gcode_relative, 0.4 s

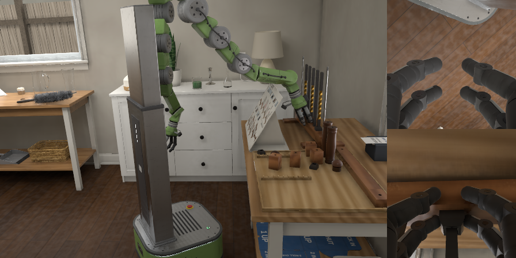R 683 -276 829, 35 -18 -92, 45 89 0, 21, tips 18 -19 147, 18 18 147, -18 20 147, -18 -20 147. L 75 288 606, -36 -2 -93, -88 -33 34, 20, tips 18 18 146, 18 -18 146, -18 -18 146, -18 18 146. Base. Camera -586 -1644 1402, 38 87 -31, 91 -42 -5

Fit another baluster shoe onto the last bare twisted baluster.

T1 G91 G1 X0.0 Y0.0 Z0.0 A0.0 B0.0 C0.0 S38.2
T1 M100 (thumb) 0.0 -8.5 0.0
T1 M100 (index) 0.0 8.8 -0.6
T1 M100 (middle) 0.0 9.4 2.9
T1 M100 (ring) 0.0 -9.0 2.0
